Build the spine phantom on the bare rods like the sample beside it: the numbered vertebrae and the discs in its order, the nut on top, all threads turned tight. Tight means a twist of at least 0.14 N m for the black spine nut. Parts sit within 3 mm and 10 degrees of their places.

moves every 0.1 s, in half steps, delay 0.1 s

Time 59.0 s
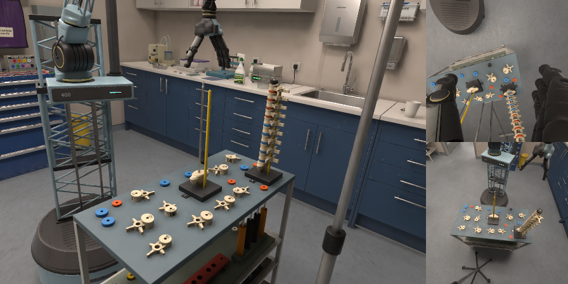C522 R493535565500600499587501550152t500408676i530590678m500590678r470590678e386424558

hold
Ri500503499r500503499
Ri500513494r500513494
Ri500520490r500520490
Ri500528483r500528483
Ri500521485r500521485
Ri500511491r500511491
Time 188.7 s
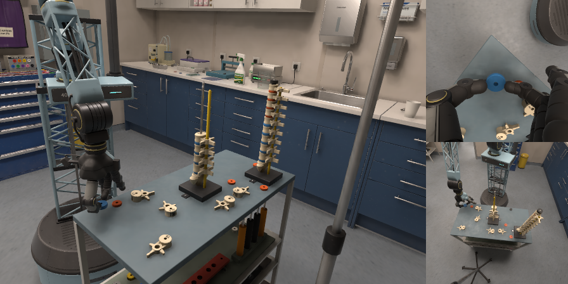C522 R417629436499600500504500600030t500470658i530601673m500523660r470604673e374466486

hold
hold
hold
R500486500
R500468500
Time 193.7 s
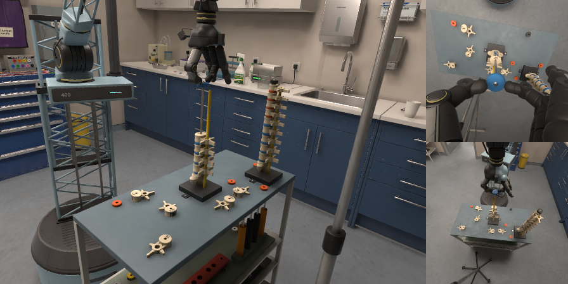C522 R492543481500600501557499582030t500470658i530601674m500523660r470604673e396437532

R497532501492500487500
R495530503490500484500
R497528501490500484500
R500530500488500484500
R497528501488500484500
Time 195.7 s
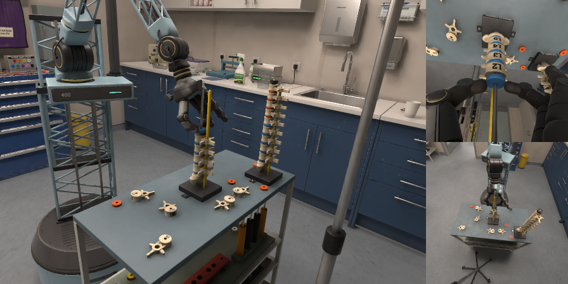C522 R491582481537590476556499583030t500470659i530600674m500523660r470609669e397436536

Rr500498501
R500500500
Rr500496502
Rt500503499m500496499
Rt500501500m500499500r500501500
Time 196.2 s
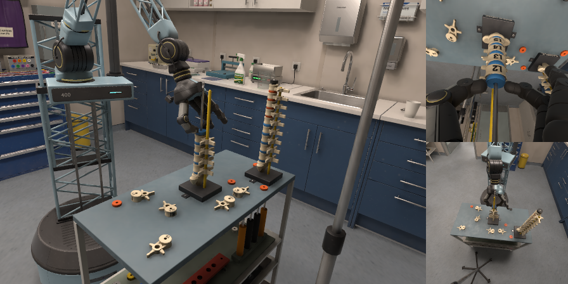C522 R491582480537590476556499583030t500470659i530600674m500523660r470606671e398436536

R500502500t500499500m500501500r500503499
Rr500502499
R500502500t500498500m500502500
R499500502t500498500
R497500503t500496500i500511494m500506500r500503498
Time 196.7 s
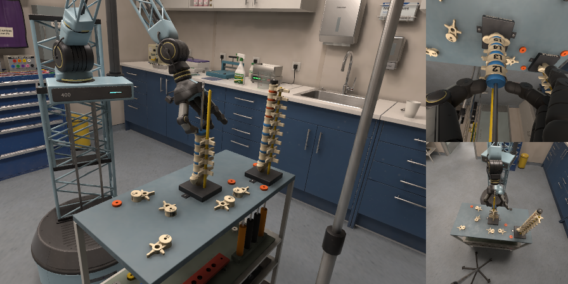C522 R491583481537590476556499583033t500469659i530600674m500525660r470606672e398436536

R489494507502500501500t500494500i500518489m500509500r500514489
R482488511503500503500t500493503i500519488m500510502r500513490
R467478517507500511500t500495502i500513491
R451470522513500519500i500508494e463480503
R431470518520494530500t500499500i500504496e459484491
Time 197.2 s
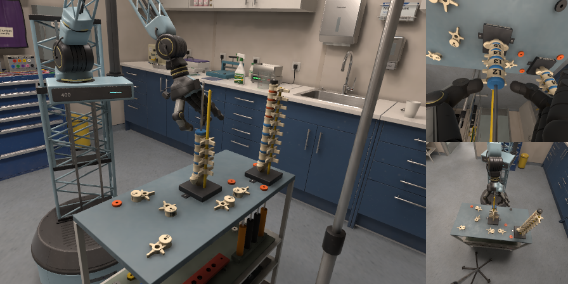C522 R485579484531593480556499583050t500462660i530622659m500535662r470613667e392433537

R417474509526484538500r500507495e460496474
R417486490524466542500i500503497e474512452
R424500474521452538500i500503497e489524437
R431520455514442530500i500503497r500505496e492530432
R434538443507438517500i500503497r500505496e488532433
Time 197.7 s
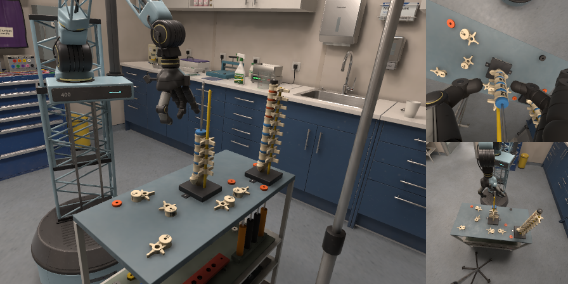C522 R465577482503600501528498596051t500462660i530620661m500536662r470618663e385435526

R436556439504438508500i500503497r500505496
R439568442501440503500i500503497r500505495
R444578446500442500500
R446584451500442500500i500503497
R449590456498444499500i500503497
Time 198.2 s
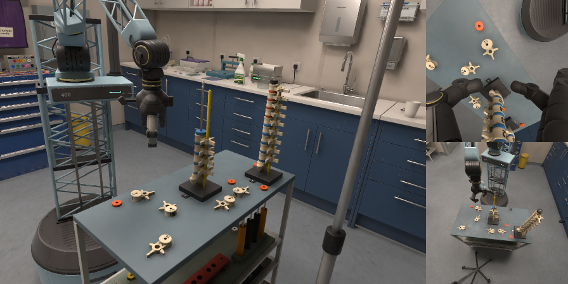C522 R449595468498600503474496597051t500462660i530617663m500536662r470624657e380445508

R453596462498446499500
R461600471498458499500
R468602477500472500500i500506495
R478594484i500506495
R487578489498496499500
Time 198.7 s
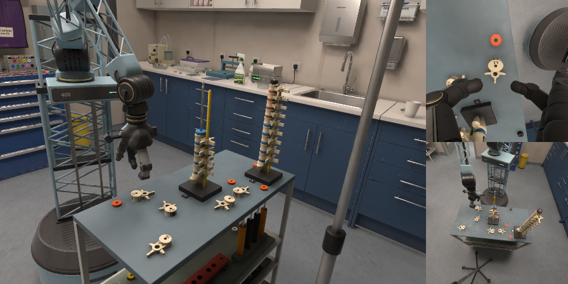C522 R440620460497600503444496583051t500462660i530617663m500536662r470624657e380460492

R495552496i500505496
R498532499i500505496
R498514499i500505496
R498504499i500504496
hold
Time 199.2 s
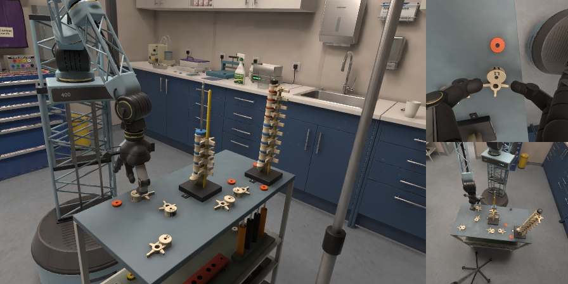C522 R439628459497600502444497583051t500462660i530622659m500536662r470624657e383465489

Ri500503497
R500502500i500505496
R500512500
R500526500i500503497e516516495
R500540500e522526490
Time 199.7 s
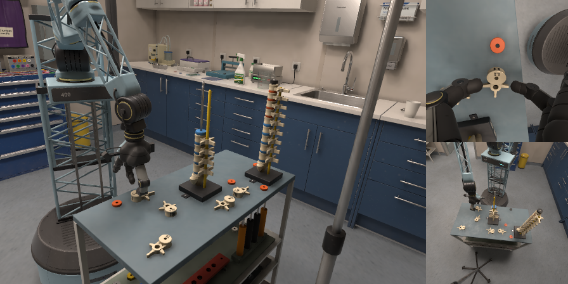C522 R439631459497600502444497583051t500462660i530625656m500536662r470624657e384466489

R502544501e521530488
R498536499500502500500e518524491
R500524500e511516493
hold
R500502500
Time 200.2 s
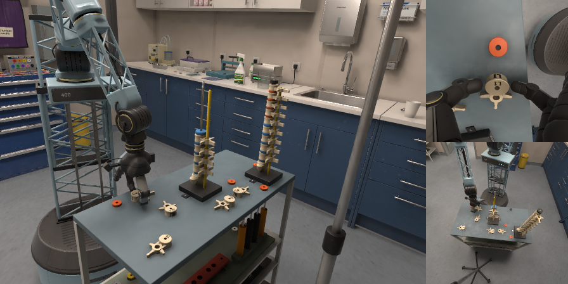C522 R439639459497600502445497583051t500462660i530625656m500536662r470624657e388472486

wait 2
Rt500502498m500499498
Rt500506498m500495498
Rt500509498m500492498
Rt500509499m500496499
Rt500502500m500499500
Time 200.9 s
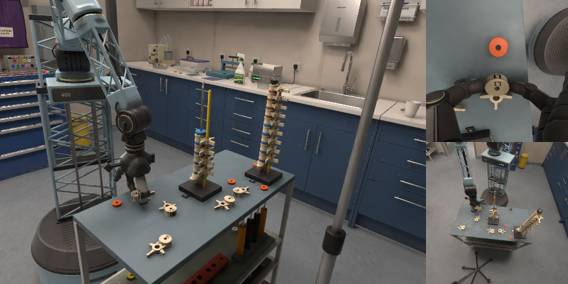C522 R439639459497600502445497583040t500468659i530625656m500531661r470624657e388472486

Rt500496500i500498502m500496498r500499501
Rt500497500i500493506m500492497r500495504
Rt500500499i500493506m500492497r500493506
Rt500504498i500492506m500492498r500492506
R500496500t500506497i500492506r500492506
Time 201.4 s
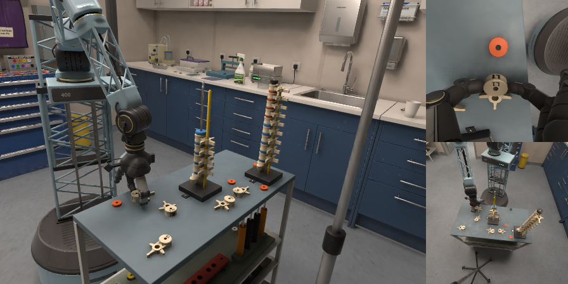C522 R439639459497600502445497583040t500465659i530618662m500528659r470618662e388472486

R500490500i500492506m500494499r500492506
R500480500i500492505r500492505
R500470500i500492505r500492505
R500462500t500504499i500492505m500493498r500492505
R500460500i500492505r500492504
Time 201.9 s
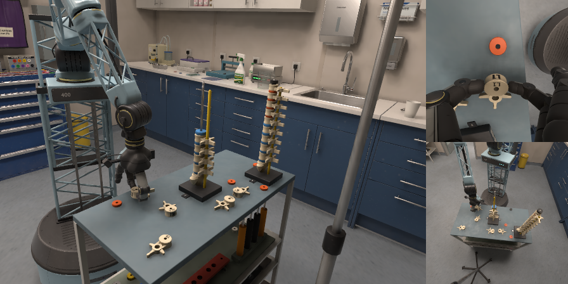C522 R439633459498600502445497583039t500466657i530606671m500529660r470606670e386468488

R498468499i500492505r500492504
R498478499i500494503r500493504
hold
R502496501r500495503
Ri500497501
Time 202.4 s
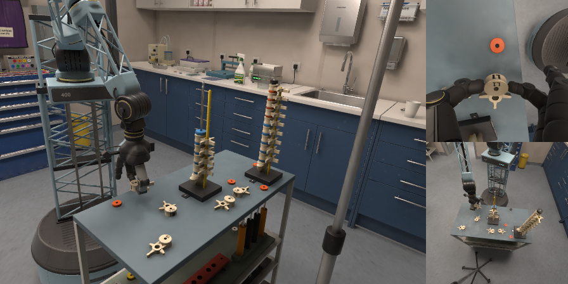C522 R439628459497600502445497583039t500466658i530597675m500528660r470597675e383465490

hold
R500498500
R500486500
R500468500
R504436501
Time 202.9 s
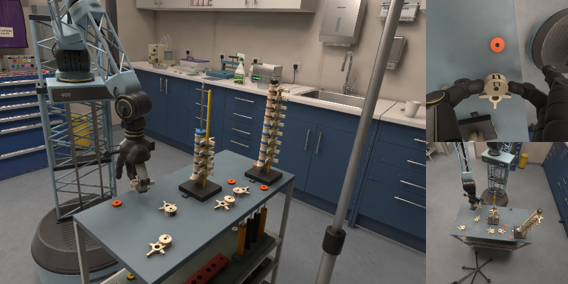C522 R439625459497600502445497583039t500466658i530595676m500528660r470595676e382463491

R508408502
R516388503
R523380505e476442549
R534378505501500503500e484448549
R540380507e489456547
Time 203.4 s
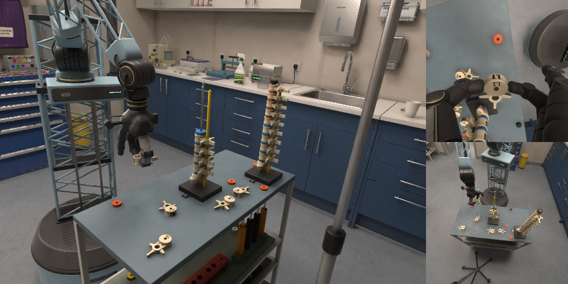C522 R444598461497600502445497583039t500466658i530595676m500528660r470595676e376448502

R546382507e493464542
R549384510502500501500e498468539
R554386509502506501500e503472537
R554388509502514501500e507476536
R551392510502532501500
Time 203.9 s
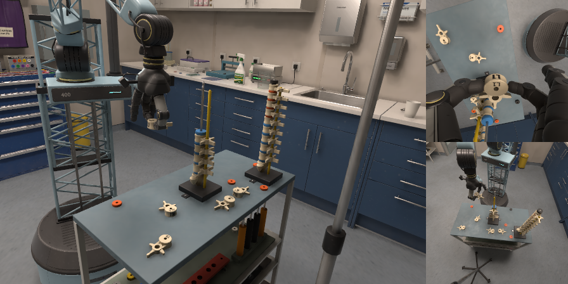C522 R457568463497600503449496586039t500466658i530595676m500528660r470595676e375440513

R548396513503548499500
R546398513503558499500
R544402514503562499500
R546404519501562498500
R548410526501562496500
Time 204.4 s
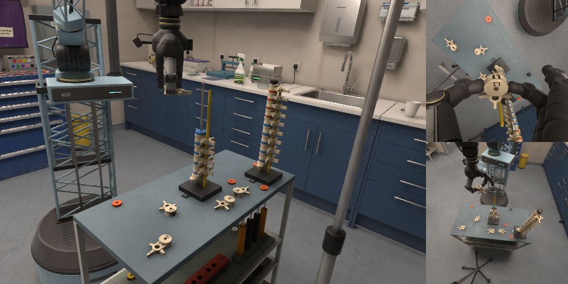C522 R469542467500600505496495600039t500466658i530595676m500528660r470595676e378434523

R556418535501562496500
R565434540501564496500
R573462547499564497500
R574490549499562497500
R560522541499550497500
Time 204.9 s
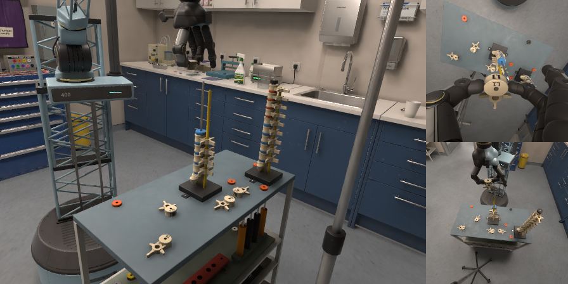C522 R486528477506600502550495586039t500466658i530595676m500528660r470595676e385432532

R541544524500536500500
R520546511500520500500
R507534504501510498500
R499516502
hold
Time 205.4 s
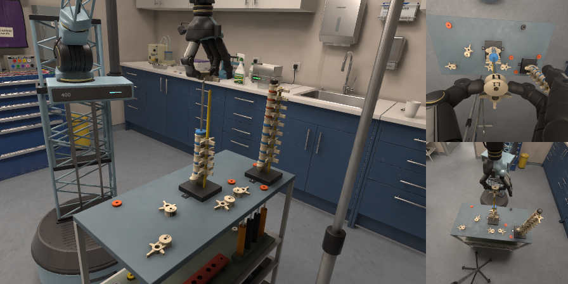C522 R492537480507600501566495575039t500466658i530595676m500528660r470595676e390435532

hold
hold
hold
R499504502
R499508502
R500510500m500492497
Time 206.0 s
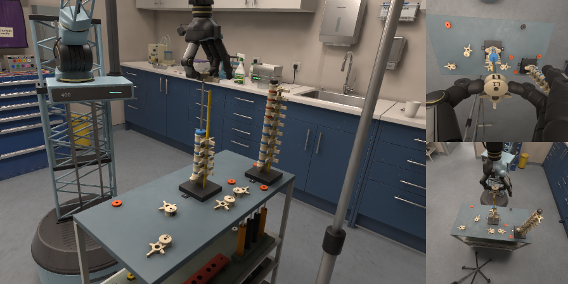C522 R492538481507600501565494576039t500466658i530595676m500528660r470595676e390435532

R500508500
R500510500
R500510500
R500510500
R500508500
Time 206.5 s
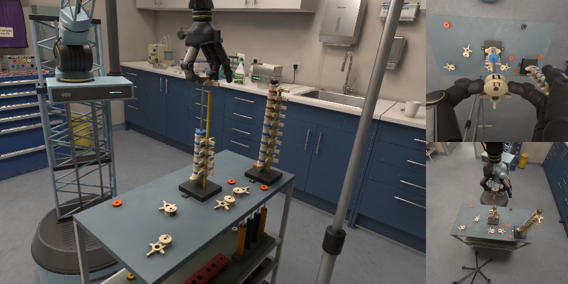C522 R492541480507600501565494576039t500466658i530595676m500528660r470595676e391435531

hold
hold
R498500499
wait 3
R500510500
R500524500498500499500
R500540500496500494500
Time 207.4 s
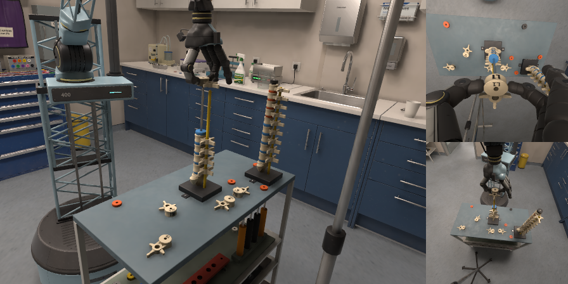C522 R492543480507600501565495576039t500466658i530595676m500528660r470595676e391436530

R499548502491500489500
R497546501485502482500
R498540499481502479500
R498536499480500479500
R498536499480500477500
